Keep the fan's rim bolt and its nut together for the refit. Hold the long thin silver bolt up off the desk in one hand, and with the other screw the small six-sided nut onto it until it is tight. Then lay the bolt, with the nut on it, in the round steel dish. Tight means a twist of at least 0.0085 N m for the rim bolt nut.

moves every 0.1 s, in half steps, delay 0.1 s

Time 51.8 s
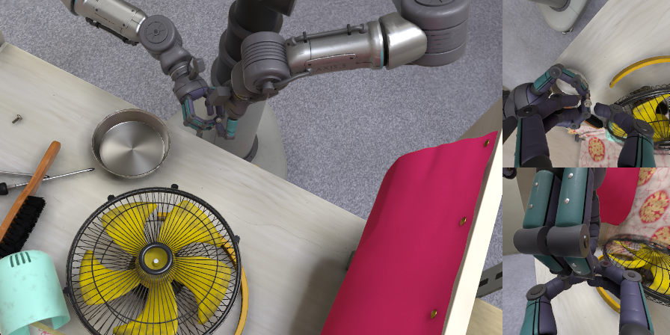C563 R506684357554518418421478443000t500494584i508504585m492505585e437674425 L506680358471596503537515408014t500513584i508488585m492488585e571624366

L503500497531400497500
L504500499530400496500
L503500500530400496500e494484508
L503500500531400497500
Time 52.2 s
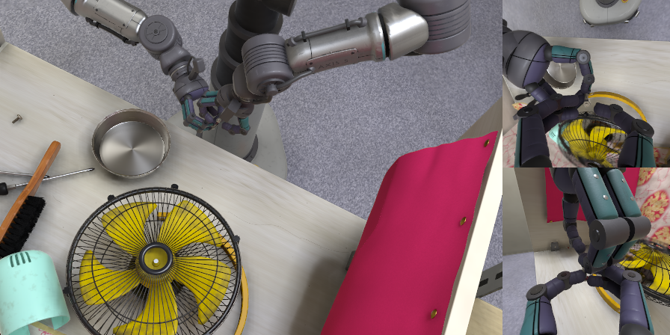C563 R506684357554518418421478443000t500494584i508504585m492505585e437674425 L506680357471596503592529473014t500513584i508487585m492488585e569620368

L504500499531398497500
L503500500530398496500
L504500502530400496500
L504500502530400498500e492482512
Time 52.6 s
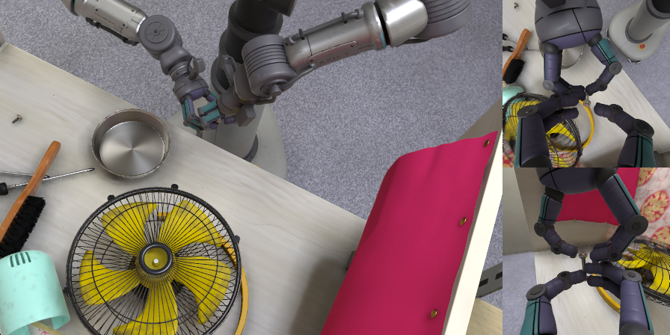C563 R506684357554518418421478443000t500494584i508504585m492505585e437674425 L507680357471596503584524549014t500513584i508487585m492488585e567615371

L503500503530400498500
L503502503531400497500
L501500504531400497500
L501500504530400496500
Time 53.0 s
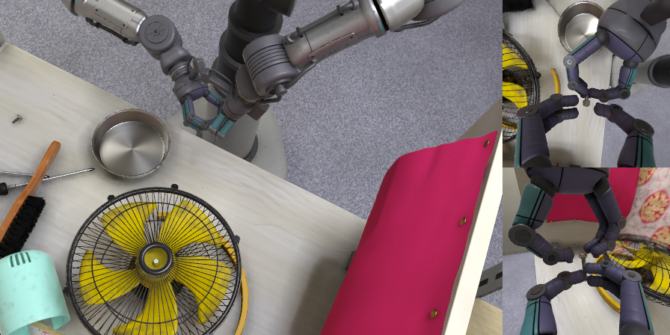C563 R506684357554518418421478443000t500494584i508504585m492505585e437674425 L508681358470595503526505596014t500513584i508487585m492488585e564610375

L501500504530400496500
L501498504531400497500
L498498504530400498500e482486515
L498498504529400497500
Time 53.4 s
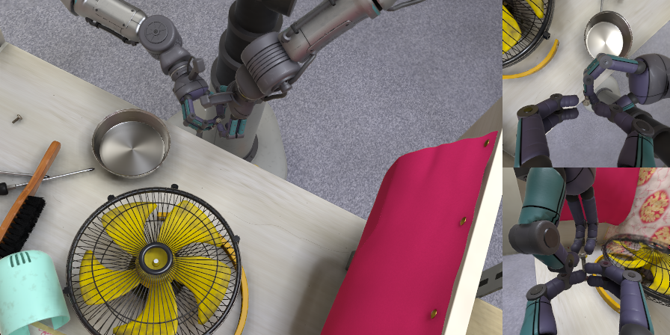C563 R506684357554518418421478443000t500494584i508504585m492505585e437674425 L507681358470595503453483586014t500513584i508487585m492488585e559606379

L498500504531400497500
L497500503531400497500
L497498503531402497500
L497498503531402497500
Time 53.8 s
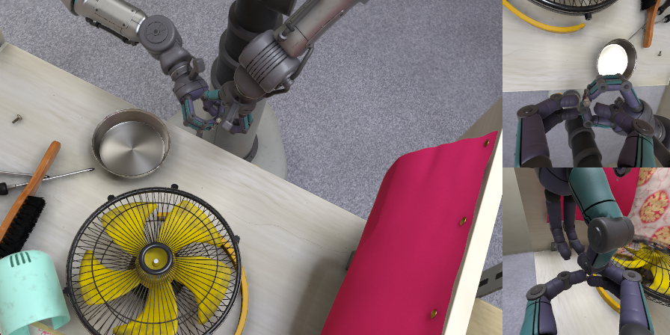C563 R506684357554518418421478443000t500494584i508504585m492505585e437674425 L507680359470595503408471525014t500513584i508487585m492488585e553603384

L497498500530400496500
L497498500530400496500
L497498500529406497500
L497498500522430498500e486500512
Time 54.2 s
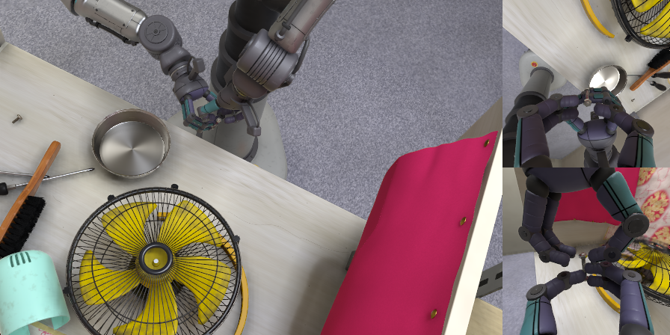C563 R506684357554518418421478443000t500494584i508504585m492505585e437674425 L506680359471596503413475458014t500513584i508487585m492488585e548602387

L499498498513456500500
L500500500506480500500
hold
Ri500492496m500487489
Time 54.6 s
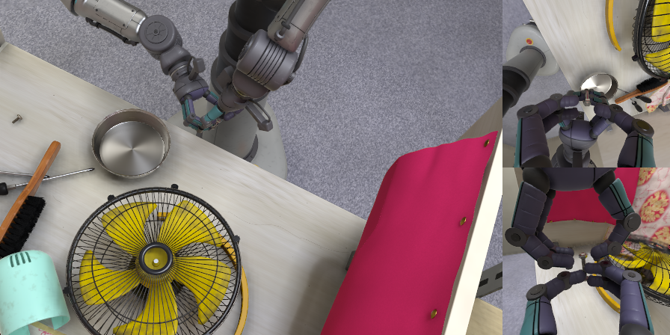C563 R506684357554518418421478443000t500494584i508504585m492505585e437674425 L506680359470595503428480434014t500513584i508487585m492488585e546602389

L500500500500500500500
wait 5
L500498500t500498500i500501500m500501500
L500498500500502500500t500495500i500505500m500505500
Lt500495500
L500500500500502500500t500496500i500505500m500505500
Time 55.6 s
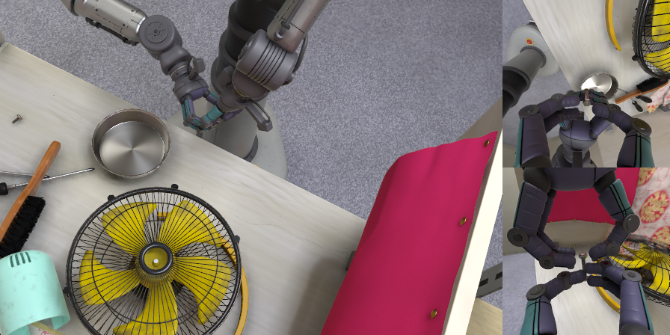C563 R506684357554518418421478443000t500494584i508504585m492505585e437674425 L506680359470595503428480434007t500509584i508491585m492491585e546602389

Lt500497500i500505500m500505500
Lt500497500i500505500m500505500
Lt500497500i500501500m500505500
Lt500500499i500501499m500501499
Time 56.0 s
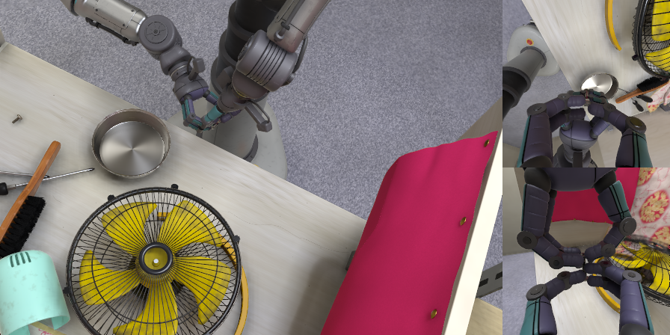C563 R506684357554518418421478443000t500494584i508504585m492505585e437674425 L506680359471595503427480435000t500507585i508494585m492496585e546602389

Lt500498497i500503497m500501498
L501500502497506500500t500497496i500505497m500501498
L501500502490528501500t500498498i500503498
L501500502483554501500t500497498i500504498m500502499
